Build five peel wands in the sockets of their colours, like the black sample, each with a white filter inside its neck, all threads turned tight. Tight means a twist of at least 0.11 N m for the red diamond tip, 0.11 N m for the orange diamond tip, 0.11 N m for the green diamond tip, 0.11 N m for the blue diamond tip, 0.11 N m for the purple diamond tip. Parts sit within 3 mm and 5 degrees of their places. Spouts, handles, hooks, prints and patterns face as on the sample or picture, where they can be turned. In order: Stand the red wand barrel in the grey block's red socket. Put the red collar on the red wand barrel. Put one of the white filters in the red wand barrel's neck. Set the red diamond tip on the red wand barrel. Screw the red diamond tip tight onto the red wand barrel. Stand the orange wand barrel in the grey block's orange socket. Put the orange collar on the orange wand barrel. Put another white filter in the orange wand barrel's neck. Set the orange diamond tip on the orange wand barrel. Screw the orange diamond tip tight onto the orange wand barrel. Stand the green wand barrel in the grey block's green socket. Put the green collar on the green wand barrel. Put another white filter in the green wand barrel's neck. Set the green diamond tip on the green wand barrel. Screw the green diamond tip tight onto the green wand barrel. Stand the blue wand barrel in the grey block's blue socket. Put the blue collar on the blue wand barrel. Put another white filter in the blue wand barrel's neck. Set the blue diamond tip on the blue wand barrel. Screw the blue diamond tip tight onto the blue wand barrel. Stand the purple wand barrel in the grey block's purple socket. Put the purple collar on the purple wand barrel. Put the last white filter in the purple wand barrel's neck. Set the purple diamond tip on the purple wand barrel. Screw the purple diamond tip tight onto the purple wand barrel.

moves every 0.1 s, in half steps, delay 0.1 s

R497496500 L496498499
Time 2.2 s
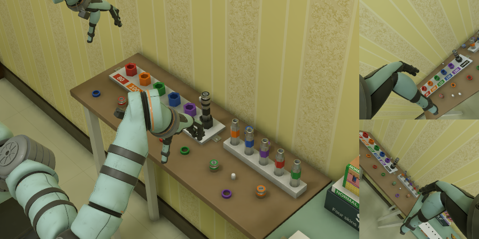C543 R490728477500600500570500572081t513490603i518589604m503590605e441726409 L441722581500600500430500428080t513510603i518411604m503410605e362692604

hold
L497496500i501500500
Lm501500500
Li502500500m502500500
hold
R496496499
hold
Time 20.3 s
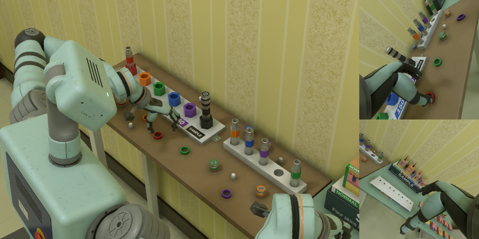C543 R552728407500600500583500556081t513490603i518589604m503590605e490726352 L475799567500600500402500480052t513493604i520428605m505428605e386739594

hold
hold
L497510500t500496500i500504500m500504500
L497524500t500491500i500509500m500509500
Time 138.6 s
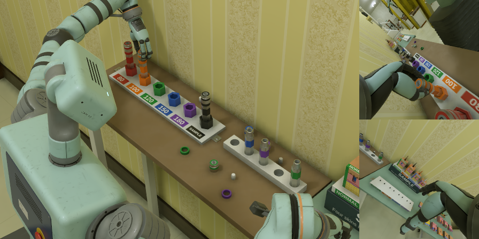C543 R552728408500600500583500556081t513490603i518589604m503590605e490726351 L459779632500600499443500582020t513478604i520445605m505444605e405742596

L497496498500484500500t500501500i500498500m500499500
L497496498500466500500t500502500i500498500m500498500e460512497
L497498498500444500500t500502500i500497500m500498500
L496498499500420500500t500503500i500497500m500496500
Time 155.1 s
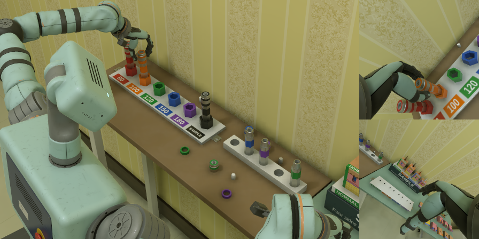C543 R552728407500600500583500556081t513490603i518589604m503590605e491726352 L458780631499600499425499434030t512483604i520441605m505439606e373726589

L499494502503396500500
L500496500502396501500i500499501e566532525
L498498499500398503500
L498496499502418501500i500499500
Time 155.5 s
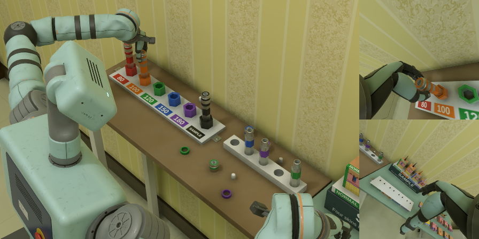C543 R552728408500600500583500556081t513490603i518589604m503590605e491726352 L458779632501600500495500400031t512483604i520440605m505439606e383732593

L500496497502442501500
L498496499500468503500
L498498499
L498498499500498500500
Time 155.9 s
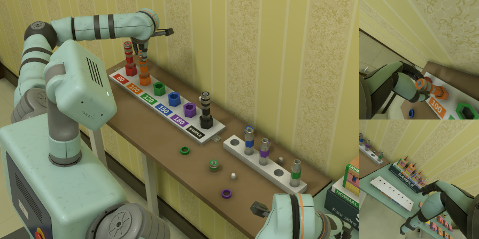C543 R552728408500600500583500556081t513490603i518589604m503590605e491726351 L459779632500600501538500408031t512483604i520439605m505439606e394734595

hold
hold
L498498499500502500500t500497500i500502500m500503499
L498498499500506500500t500491500i500507500m500506499
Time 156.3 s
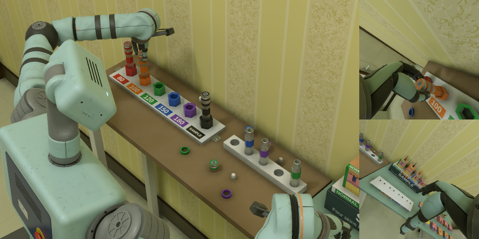C543 R552728407500600500583500556081t513490603i518589604m503590605e491726351 L459779632500600501540501408031t512483604i520439605m505439606e394735595

L496498499500510500500t500492500i500510500m500505500
L496496499500516500500t500495500i500504500m500504500
L498496499498530499500t500501500i500499500m500504500
L498498499498550499500m500505500
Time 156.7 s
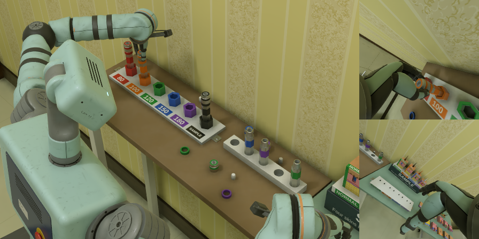C543 R552728407500600500583500556081t513490603i518589604m503590605e491726351 L459779632500600501530501405022t512478605i520444606m505444605e392734595

L496498499500572500500t500495499i499504500m500501500
L496498499500592500500t500489497i499506499m500501499
L498498499498600499500t500486496i499508498m500502498
L498498499498602499500m500503498
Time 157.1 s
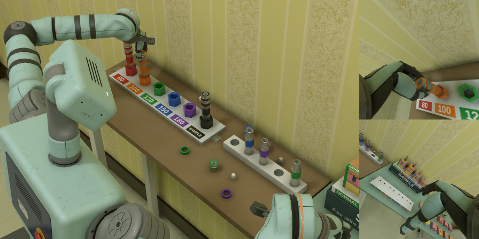C543 R552728408500600500583500556081t513490603i518589604m503590605e491726351 L458779632499600500473500404020t513477604i520444606m505445605e381731592

L498496499500602497500
L500496500500600497500t501490498
L500496500498600499500
L497496500498600499500
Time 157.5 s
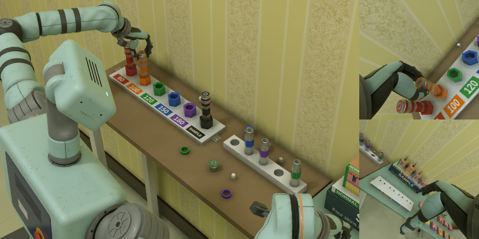C543 R552728408500600500583500556081t513490603i518589604m503590605e491726351 L459780632499600500414499449019t512477604i520444605m505445604e373727589

L497496500500600497500
L498496499501602498500
L500496497501602498500
L500496497500598500500
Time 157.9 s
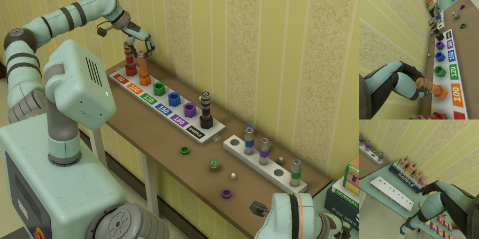C543 R552728408500600500583500556081t513490603i518589604m503590605e491726351 L458779632500600500402500522019t512477605i520444605m505445604e379737592

L500496497500582500500
L500496497502560501500
L498496496502532501500
L498496496502510501500
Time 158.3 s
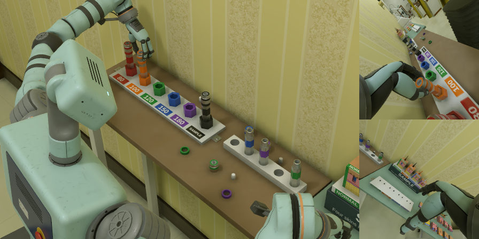C543 R552728408500600500583500556081t513490603i518589604m503590605e491726351 L459780632501600499428501569019t512477605i520444605m505445604e397744595

Lt502493498i499507499m500501500
hold
Lt501495499i499505499
L498496499500498500500t500498500i500502500m500501500
L498496499500494500500t499500500i500499500m500500499
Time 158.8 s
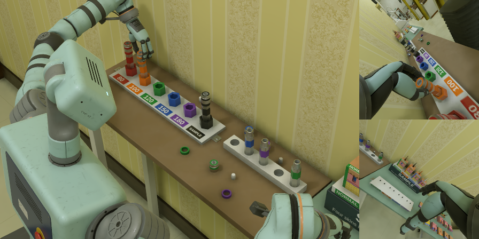C543 R552728408500600500583500556081t513490603i518589604m503590605e490726351 L459780632500600500429501570020t512477604i520444606m505445605e398744595

L498496499502490501500t500501500i500498500m500499500
L498498499502484501500t500501500m500498500
L498498499500466500500t500502500i500497499m500497500
L498496499500444500500t500505500i500496499m500495500e439486491
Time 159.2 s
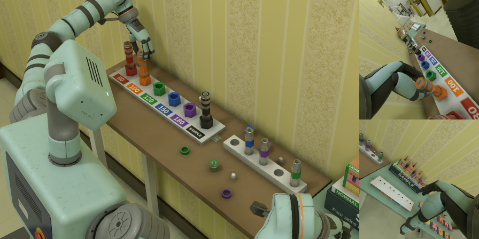C543 R552728408500600500583500556081t513490603i518589604m503590605e491726351 L459780632500600500424500565023t512479605i521442606m505444605e396744595

L496496499500422500500m500495500
L496496499500408500500t501503500
L497496498501404498500
L500496497501402498500i499500500
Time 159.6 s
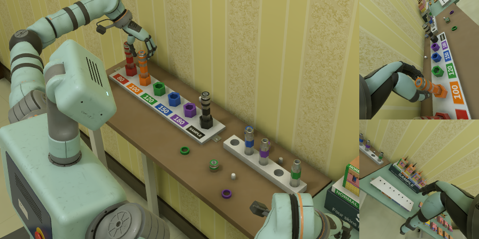C543 R552728408500600500583500556081t513490603i518589604m503590605e491726351 L458780632499600500401499516032t512483605i521438605m505439605e380738592

L500498497500402497500
L500498497500404497500
L500498497500404500500
L500496500501402498500
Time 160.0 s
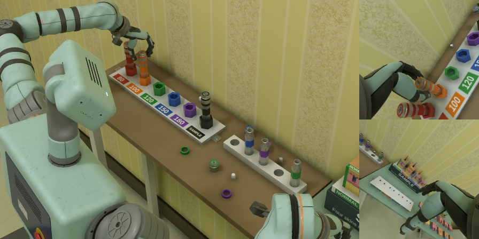C543 R552728407500600500583500556081t513490603i518589604m503590605e491726352 L458780632499600499416499445032t513483605i520438605m505438605e373727589

L499496502501400498500
L499496502500400500500
L499496502502402501500
L498496499502404501500
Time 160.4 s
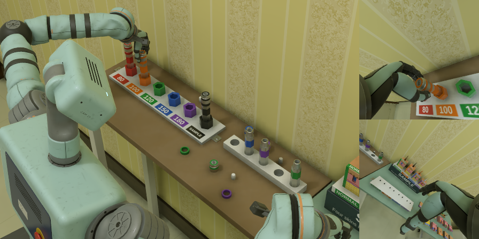C543 R552728408500600500583500556081t513490603i518589604m503590605e491726352 L459780632501600499475499403032t513483605i520438605m505438605e379731592

L498496499502422501500
L498496499500444503500
L498496499500470503500
hold
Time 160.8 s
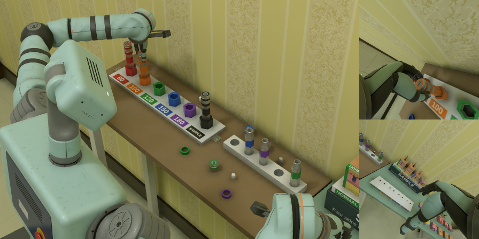C543 R552728408500600500583500556081t513490603i518589604m503590605e491726351 L459779632501600500533500406032t513483605i520438605m505438605e392735595

L497498498500498500500
hold
hold
L497498500500502500500t500496499i500502500m500502500
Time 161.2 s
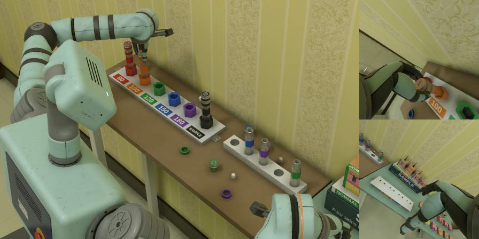C543 R552728407500600500583500556081t513490603i518589604m503590605e491726351 L459779632500600501537500407032t513483605i520438605m505438605e393735595

L497498500500506500500t500494500i500507501m500507501
L498496499500510500500i500511500m500510500
L498496499500516500500t500496500i500505500m500505500
L498498499500530500500t500501500m500503500
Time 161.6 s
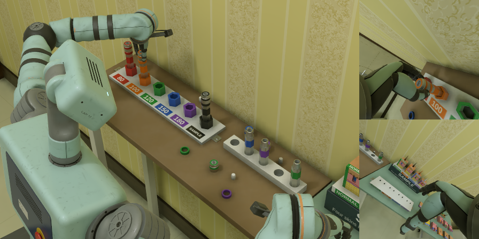C543 R552728408500600500583500556081t513490603i518589604m503590605e491726351 L459779632500600501533500406023t513479605i520443606m505444606e392735595

L498498499500550500500t501494498i500502499m500501499
L496498499498574499500t501490498i500505499m500503499
L496498499498592499500t501487497i500506499m500504498
L498498499500602500500t500488497
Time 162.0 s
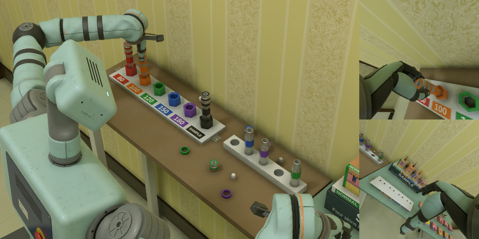C543 R552728408500600500583500556081t513490603i518589604m503590605e491726351 L459780632500600500496500400021t513479604i520445605m505445605e384733593

L498498499500604500500i499507498m500505498
L498498499498604499500
L498498499498604499500i498508498
L499496502500604497500e506514505
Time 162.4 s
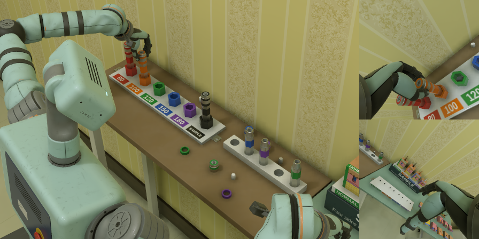C543 R552728408500600500583500556081t513490603i518589604m503590605e491726351 L459780632499600500427499431020t513478604i521444606m505445605e373727589

L499496502500602497500
L498496499498604499500
L498496499498606499500
L498498499498604499500
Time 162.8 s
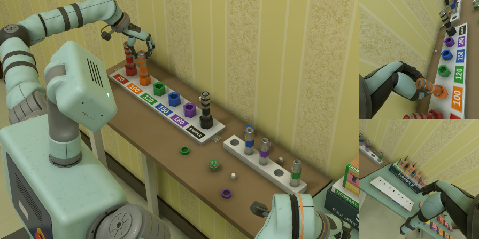C543 R552728408500600500583500556081t513490603i518589604m503590605e491726352 L459780632500600500400500502020t513478604i520445606m505446605e377735591

L498498496500600500500
L500496497502584501500
L500496497502560501500
L498496496502532501500
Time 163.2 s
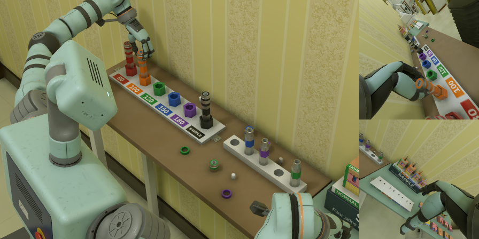C543 R552728408500600500583500556081t513490603i518589604m503590605e491727352 L459780632501600499422501562020t513478604i520445606m505446605e397744596

L497496498502512501500t500491498i499507498m500503499
Lt500492498i500506498
hold
Lt500494499i500504499m500502500
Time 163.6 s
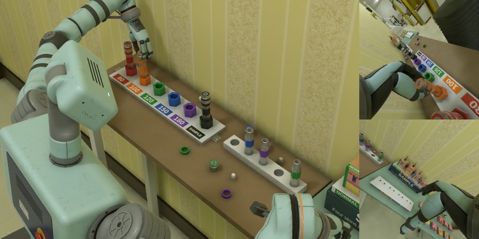C543 R552728408500600500583500556081t513490603i518589604m503590605e491727352 L459780632501600499437501578020t513478604i520445606m505446605e402744596

L498496499500498503500t500498500i499501500m500501500
L498496499500494503500t500501500i499499500m500499500
L498498499500490500500t500501500i499499500m500499500
L497498498501484498500t500501500i500498500m500498500
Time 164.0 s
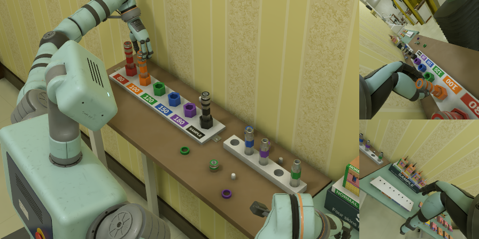C543 R552728408500600500583500556081t513490603i518589604m503590605e491727352 L459780632500600500436500577022t513479605i520444606m505445605e402743596

L497496498500466500500t500502500i500497500m500497500
L498496499500444500500t500504500i500494500m500495500
L498496499500424500500t500503500i500496500
L497496498500410500500m500497500
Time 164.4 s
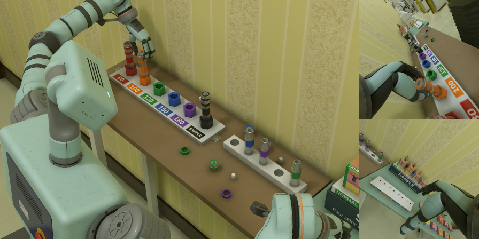C543 R552728408500600500583500556081t513490603i518589604m503590605e491727352 L459780632499600500418500557028t512481605i520441606m505442605e393743595

L497498498501404498500e419444478
Re500496500 L498498499501402498500
L500498497500402497500
L500494497501402498500
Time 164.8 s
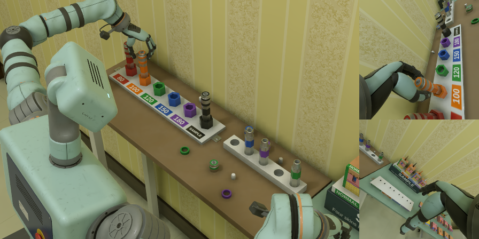C543 R552728408500600500583500556081t513490603i518589604m503590605e491727352 L458780632499600500401499490032t512483605i520438606m505439605e376733591

L498500496500404500500
L500496500501404498500
L499496502501402498500
L499496502501400498500
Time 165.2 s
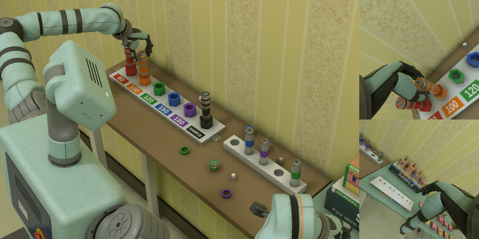C543 R552728407500600500583500556081t513490603i518589604m503590605e491726352 L459780632499600500433499426032t512483605i520438606m505439605e374726589

L499496502500400500500
L498496499502406501500
L498496499502424501500
L498496499502444501500
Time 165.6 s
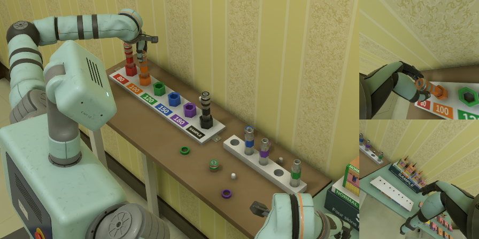C543 R552728408500600500583500556081t513490603i518589604m503590605e491726352 L459780632501600500500500400032t512483605i520438606m505439605e384732593

L498498499500468503500
hold
hold
hold
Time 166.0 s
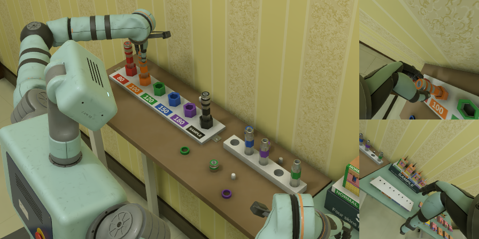C543 R552728408500600500583500556081t513490603i518589604m503590605e491726352 L459780632500600500526500403032t512483605i520438606m505439605e391734595

L498496499
L498496499t500496500i500504500m500503500
L498498499500502500500t500494500i500506500m500505500
L498498499500506500500i500506500
L497496500500510500500t500495500i500507500m500505500
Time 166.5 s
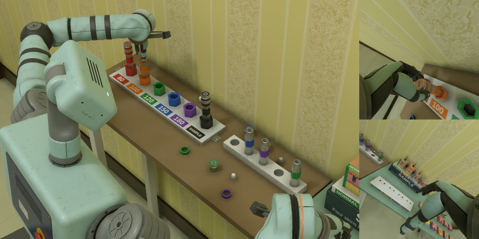C543 R552728408500600500583500556081t513490603i518589604m503590605e491726352 L459780632500600500526500403027t512481605i520441606m505441605e391734595

L496496499500514500500t501500500i500504500m500505500
L497498498498530499500i500501500m500506500
L498498499500550497500t501491498i499505499m500502499
L497498500500572497500t500482495i499508497m500504497
